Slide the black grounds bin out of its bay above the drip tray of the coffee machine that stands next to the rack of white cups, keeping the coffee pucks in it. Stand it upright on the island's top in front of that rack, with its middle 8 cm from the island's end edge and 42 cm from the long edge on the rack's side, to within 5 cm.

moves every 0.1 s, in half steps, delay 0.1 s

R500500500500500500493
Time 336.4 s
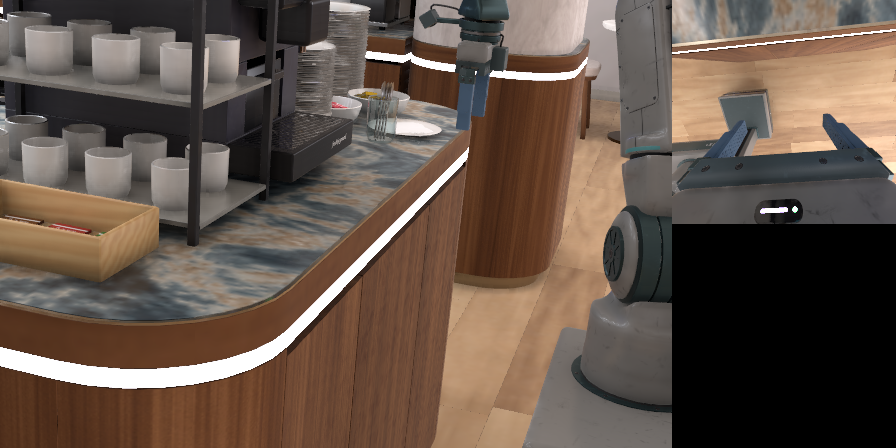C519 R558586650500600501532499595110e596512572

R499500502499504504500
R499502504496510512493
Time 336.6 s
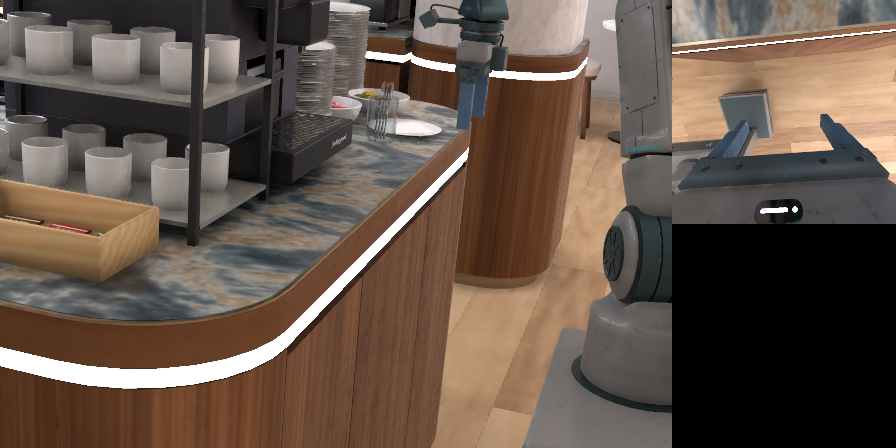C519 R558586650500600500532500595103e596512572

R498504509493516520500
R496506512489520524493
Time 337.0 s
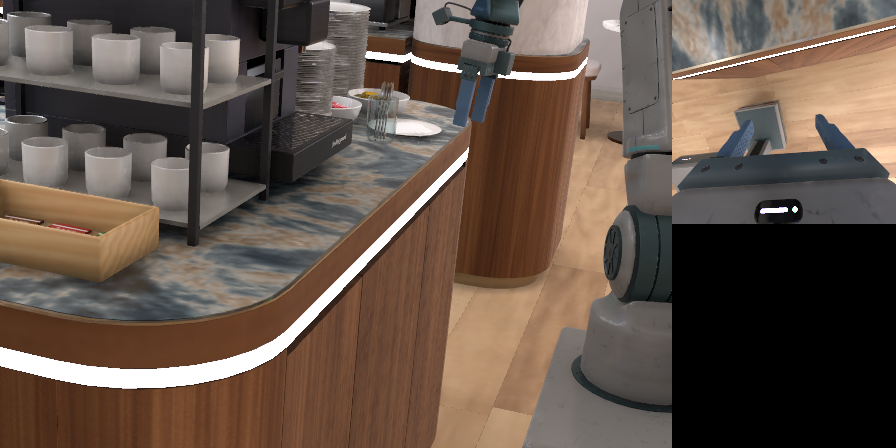C519 R557587651484599495543511590089e598513574

R484502518488524529500
R481504518488524529493
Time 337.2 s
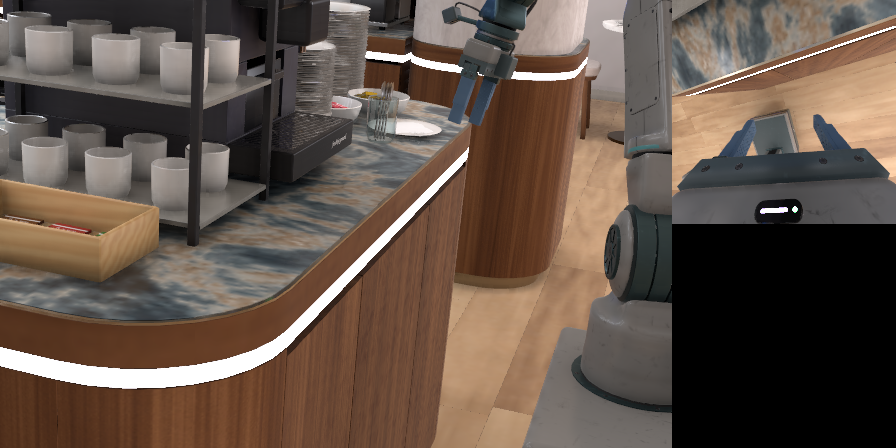C519 R555588654473596493549520585083e600515576

R479504522488522529500
R476502525488522529493
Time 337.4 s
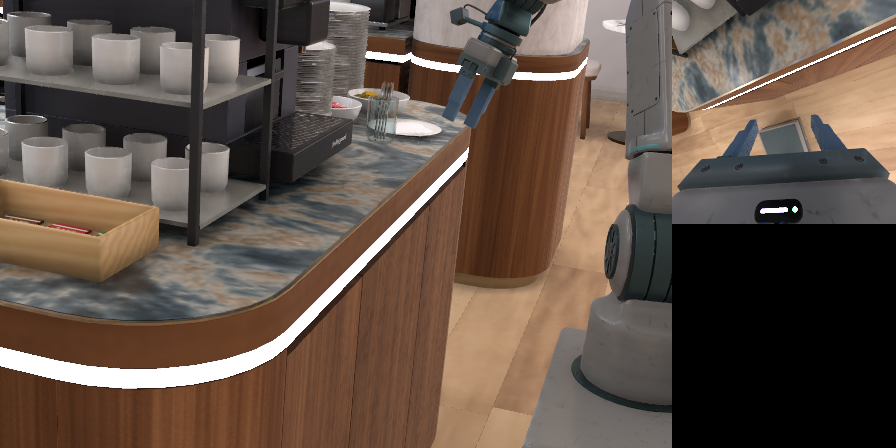C519 R553588656463592491554529579076e602516579

R474502528488524529500
R472502527488524529493
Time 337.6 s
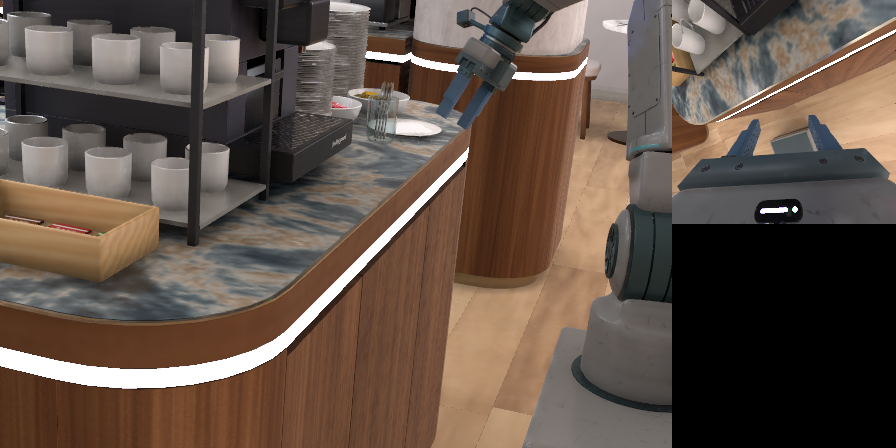C519 R550588658452587491556538573069e604518582

R468502529488522529500
R466502529491522528493
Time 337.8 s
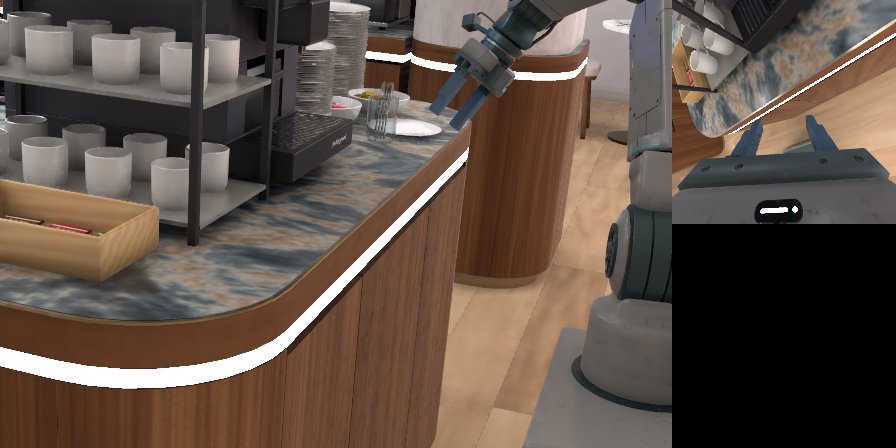C519 R547589661442581492558548566062e605520584

R463502532490524527500
R463500532488524529493
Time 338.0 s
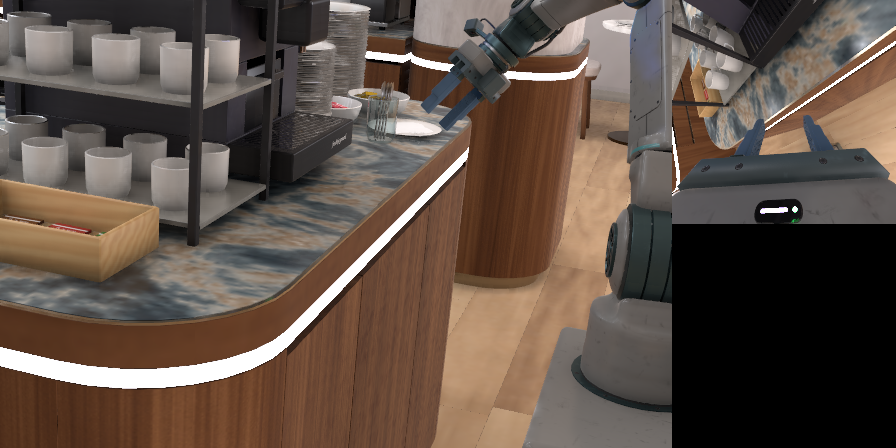C519 R544589665434575494558556559055e607522587

R459500534488524529500
R458500536488524529493
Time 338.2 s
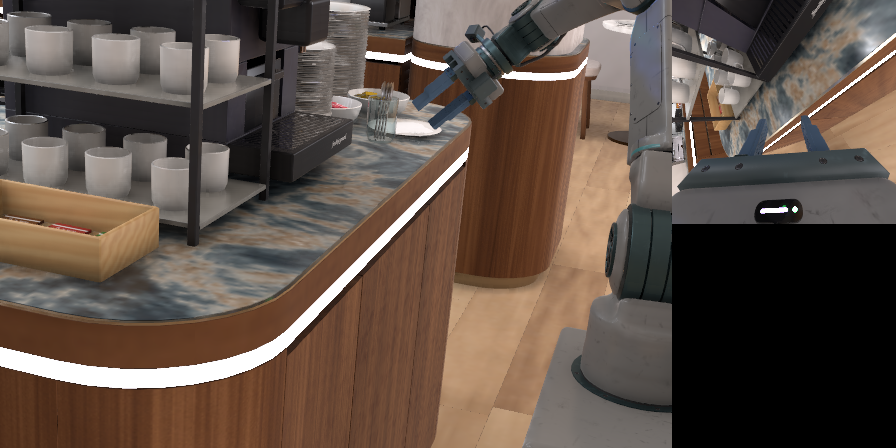C519 R539589668426567497556565551048e608524590

R455500536491522528500
R454498538491522528500
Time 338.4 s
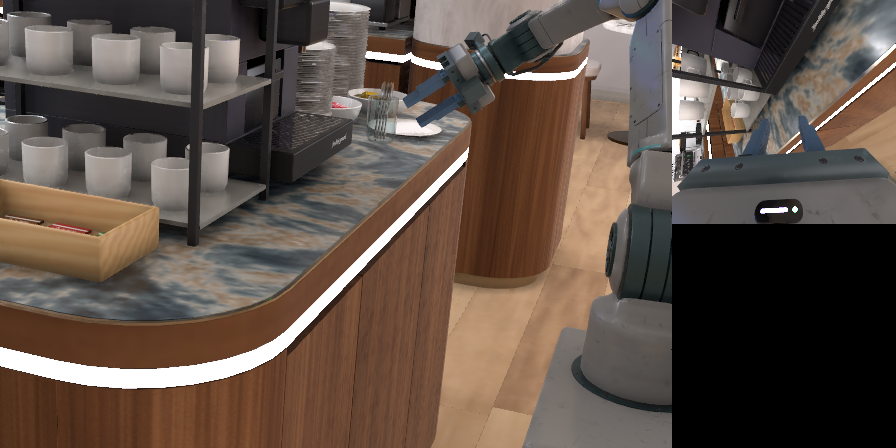C519 R535589672419559501553573543041e609527593

R451498538488524529500
R448498539488524529500
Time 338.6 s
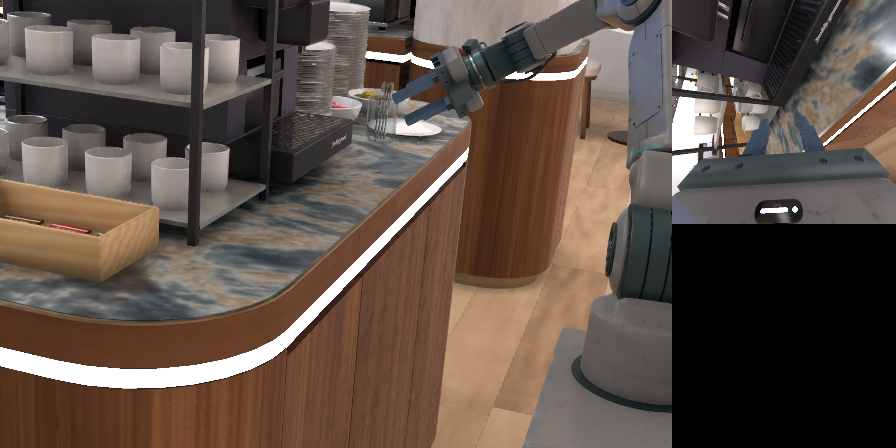C519 R530589677414550506548580536041e610529596

R447498540488524529500
R444498541488524529500
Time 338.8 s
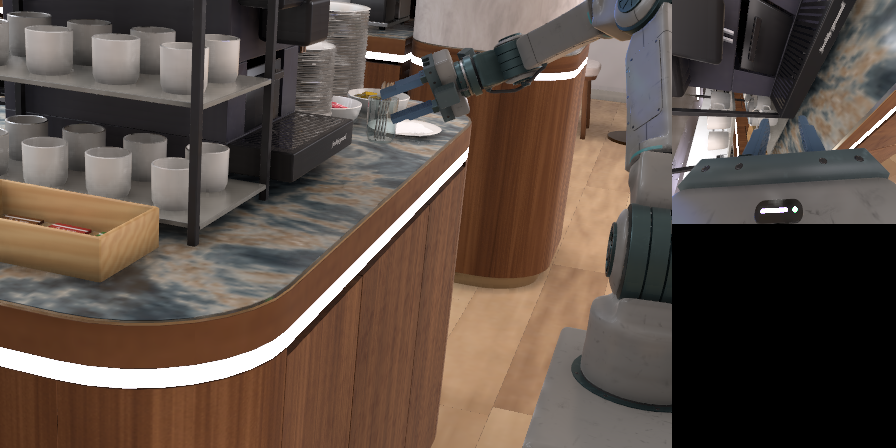C519 R524588681409541511542586529041e610533599

R441498541490524527500
R441498541491524528500
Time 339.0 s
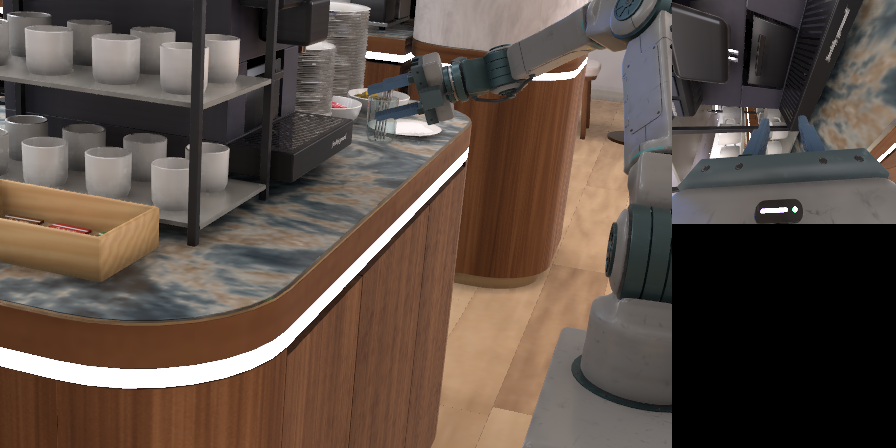C519 R518588685407532518535591521041e610536602

R440496543490524530500e504552538
R439496544490524530500
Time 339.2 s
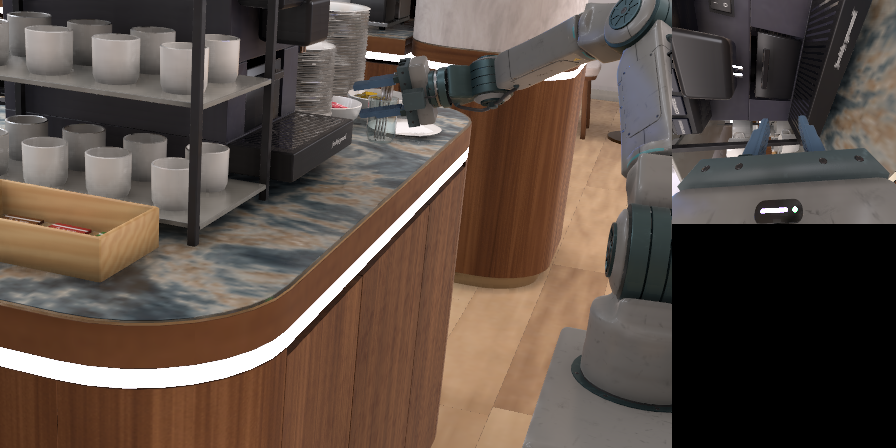C519 R511588690406523525527595515041e610541605

R437496543490524527500
R433496542490522527500
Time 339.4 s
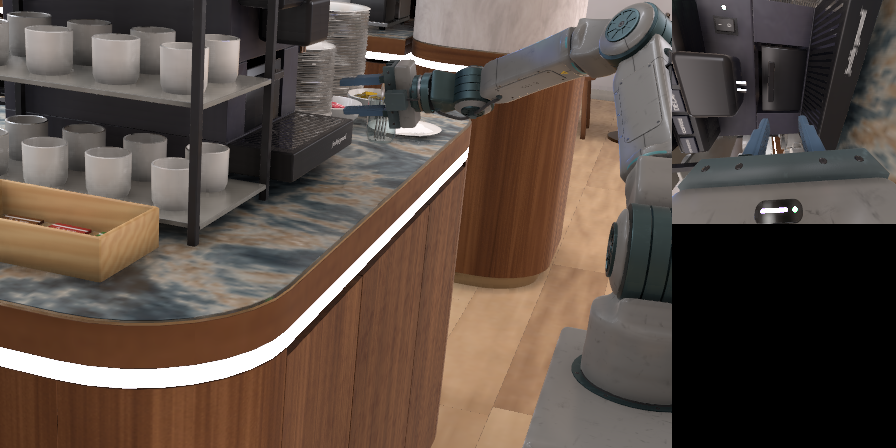C519 R505588695406514532517598508041e610547610

R430496543491520526500
R426500545493518520500
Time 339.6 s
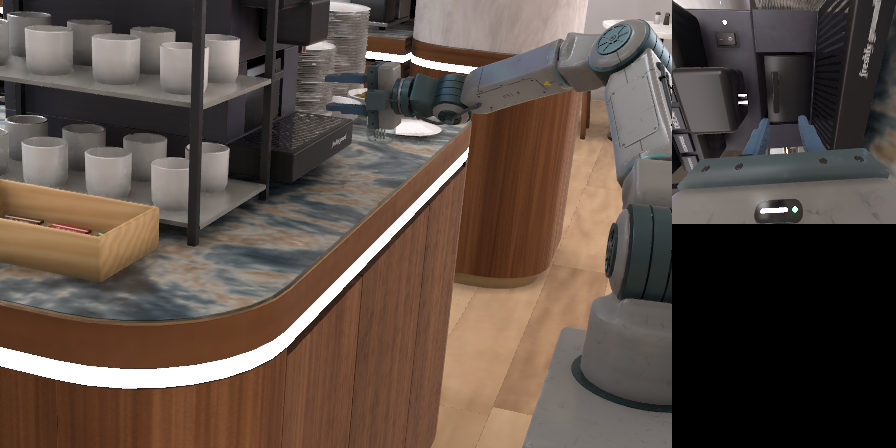C519 R498587699408506539508600503041e608553614

R431500538496512512500
R441498528
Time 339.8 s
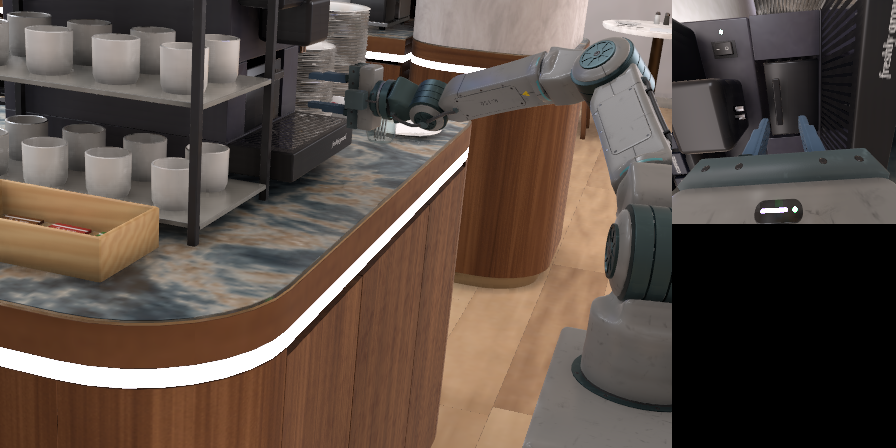C519 R490587704410502544502600500041e603560617

R463498519
R484498508
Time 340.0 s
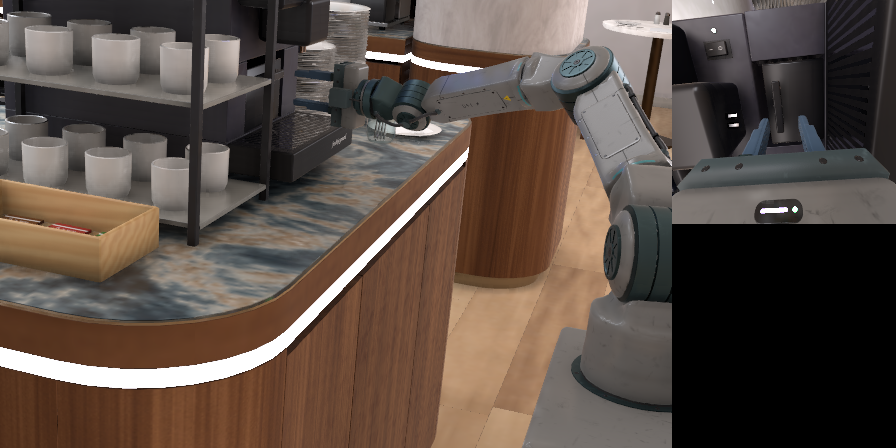C519 R484587707411501545500600500041e597564619

hold
hold
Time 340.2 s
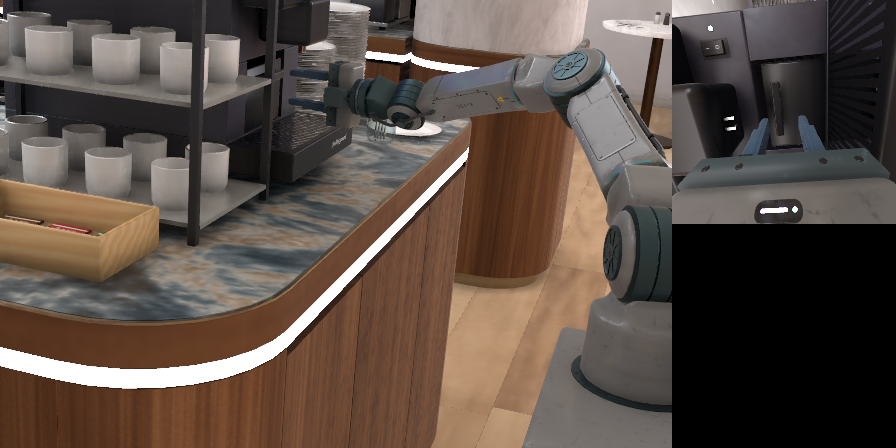C519 R483587707411500545500600500041e594565619

R496498502500500500494
R482492511
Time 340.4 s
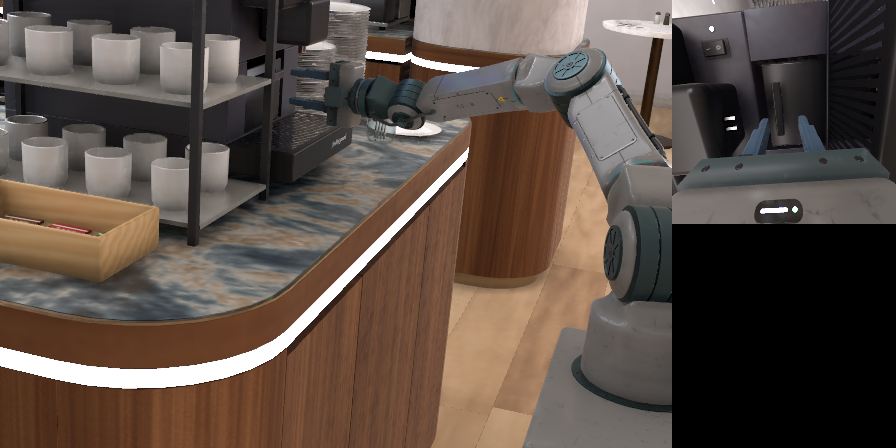C519 R483587707411500545500600500041e594565619

R466488519500500500491
R452488524
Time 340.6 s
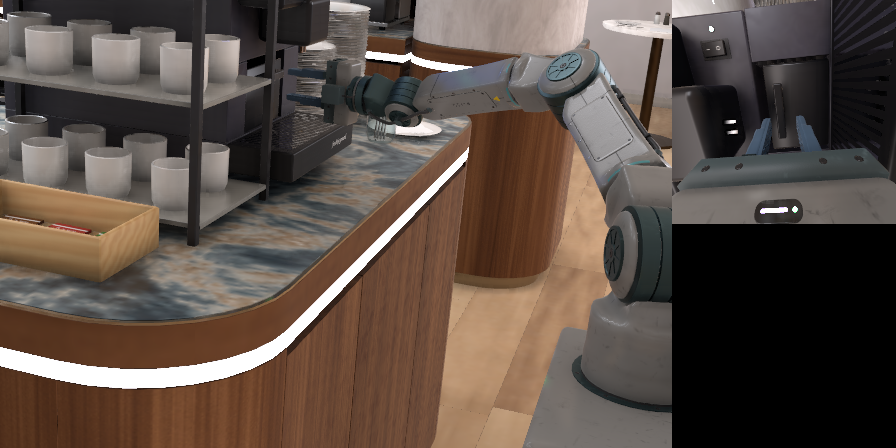C519 R481586709411500545500600500030e592566619

R451492525
R460496520
